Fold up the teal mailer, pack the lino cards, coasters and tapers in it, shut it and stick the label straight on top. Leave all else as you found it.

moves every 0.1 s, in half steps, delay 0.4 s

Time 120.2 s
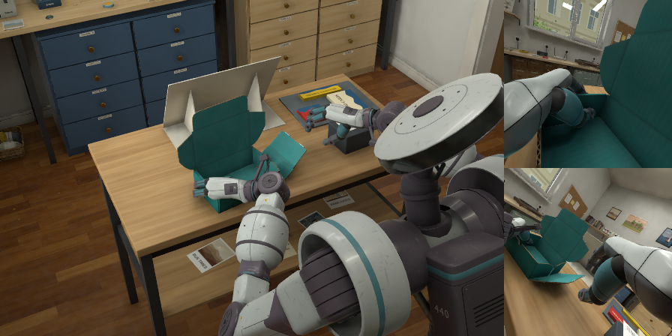C538 R545771641448581526427442537050t521523654i530593655m506593655e684775560 L453799609446558561584532543002t527448651i530422654m506430654e487805478

R495524510465500516500 L490506501504506501500
R497524510465500515500 L490506501
R497524510467500514500 L490506501503506503500
R495524510467500514500 L490506501
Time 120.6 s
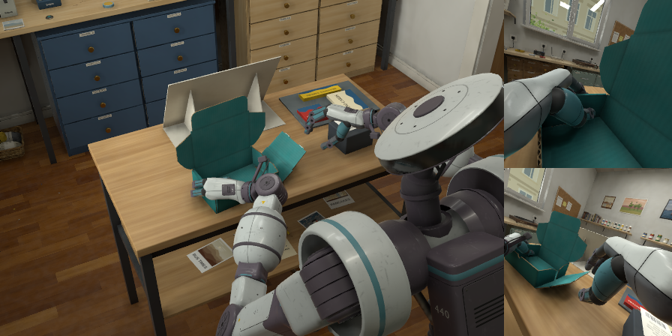C538 R545774642439579505433446551050t521523654i530593655m506593655e681777560 L452799609448558563585532541002t527448651i530422654m506430654e485805477

R495524510465500515500 L492506501503506501500
R494524508465500515500 L492506501503506501500
R496526508467500514500 L490506501503506501500
R496526508467500514500 L490506501504506501500
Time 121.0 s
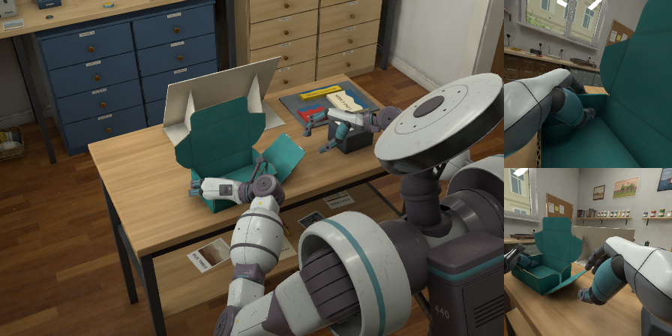C538 R543779643431571485439453564050t521523654i530593655m506593655e676781559 L450799610450558565587533538002t527448651i530422654m506430654e483805475

R496530508467502514500 L492506501505506502500e482498485
R490558501478502510500 L494508500
R484580497491500503500 L496510499503502501500
R488560496
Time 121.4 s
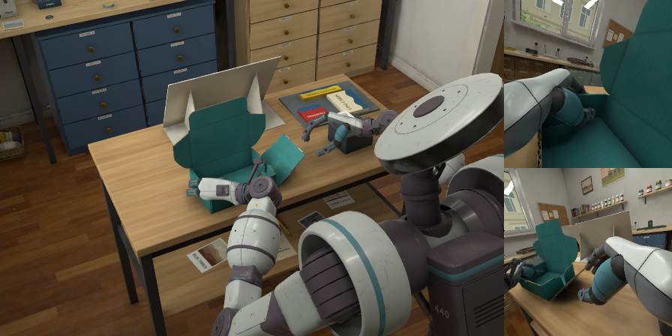C538 R542783644424557469443465574050t521523654i530593655m506593655e670785558 L449799610452558566588532535002t527448651i530422654m506430654e482805474

R496522499 L498510501
hold
hold
R477502495e494496506
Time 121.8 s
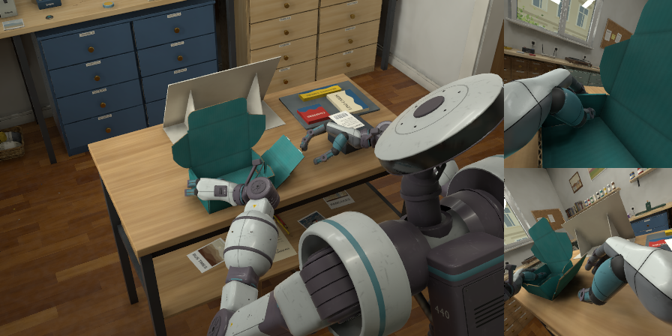C538 R540795643421548461445472579050t521523654i530593655m506593655e665791555 L449799610454558567589532534002t527448651i530422654m506430654e480804473

R455506493497498499500
R445506490
R449504488500498500500
R459490487511492502500
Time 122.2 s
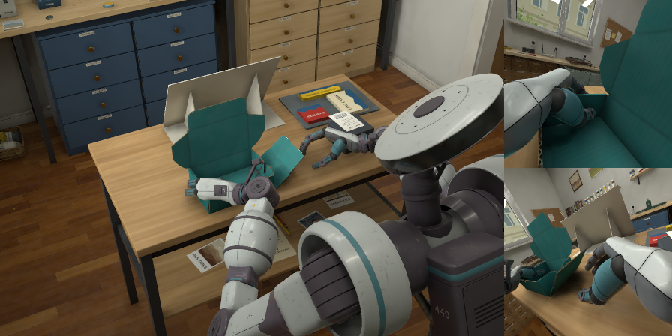C538 R540796643421548462445472579050t521523654i530593655m506593655e665791555 L449799610454559566589532533002t527448651i530422654m506430654e480804473

R471472489524486507500
R479468495531482508500
R481478494530482506500
R483482495530482506500
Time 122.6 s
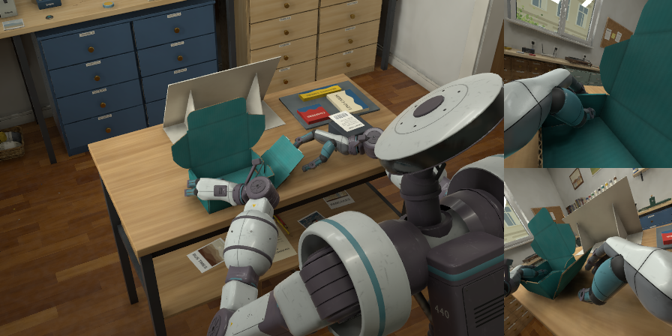C538 R529796640422548460443472577050t521523654i530593655m506593655e658792556 L449799610454559566589532533002t527448651i530422654m506430654e480804473

R483484493530482506500
R481484494530480506500
R476484493528480507500
R476486493528480507500
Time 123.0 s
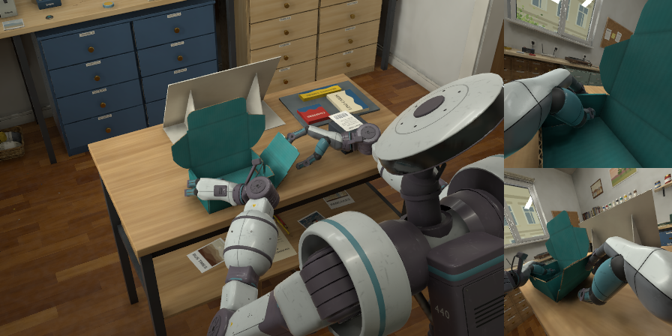C538 R525791638424552461436454562050t521523654i530593655m506593655e650793558 L449799610454559567589532533002t527448651i530422654m506430654e480804473

R474486492528478507500
R474490492527478505500e464482525
R471490491527478505500 Lt499481492
R474492492527480505500
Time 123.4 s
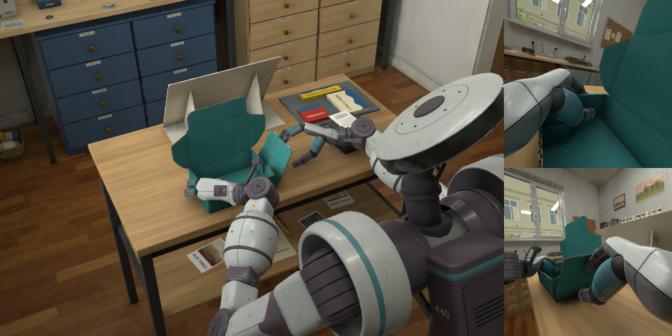C538 R521787637427556462432439540050t521523654i530593655m506593655e642792561 L449799610454559567589532533002t527448651i530422654m506430654e480804473

R471492491528478507500
R469500490528478507500
R469506490526478508500
R469508490524476508500
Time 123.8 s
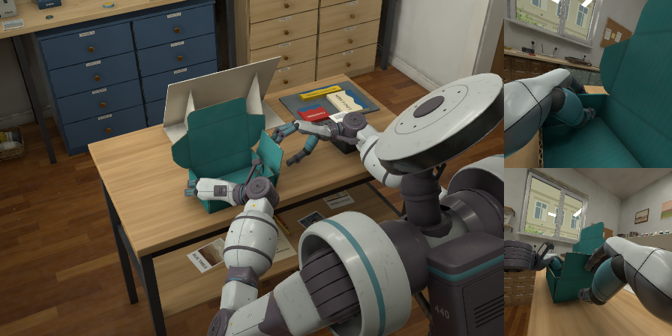C538 R515785635430561463431429515049t521523654i530593655m506593655e634789565 L449799610454559566589532533002t527448651i530422654m506430654e480804473

R468510488524476508500
R456508484522482507500i501501500
R451510481517486505500
R463508485
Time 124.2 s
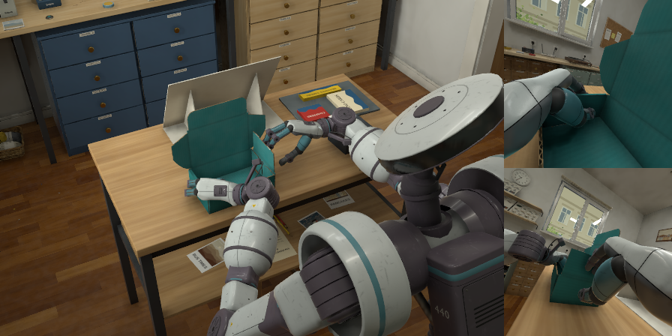C538 R510785633431563465436424490049t521523654i530593655m506593655e624785569 L449799610454559567589532533002t527448651i530422654m506430654e480804473

R483504495502496499500i500501500m500502501
hold
Ri499500500m500503501
hold
